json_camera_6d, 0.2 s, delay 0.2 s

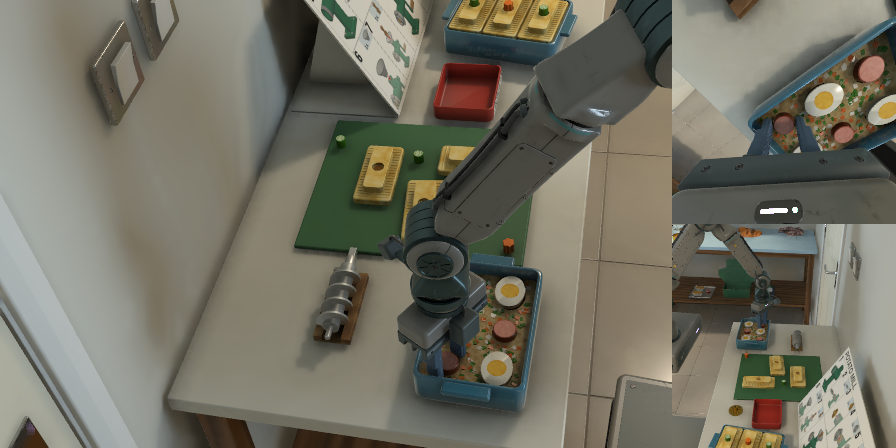R 140 170 1205, 13 68 72, 71 -57 41, 33. Base. Camera 1047, -13 -68 -72
{"arm": {"position": [0.140, 0.170, 1.205], "rotation": [-0.693, -0.454, 0.560, 0.708, -0.572, 0.414], "gripper": 0.033}, "base": [0.000, 0.000, 0.000]}

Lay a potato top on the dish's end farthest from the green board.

{"arm": {"position": [0.136, 0.138, 1.186], "rotation": [-0.672, -0.471, 0.572, 0.729, -0.558, 0.396], "gripper": 0.033}, "base": [0.000, 0.000, 0.000]}
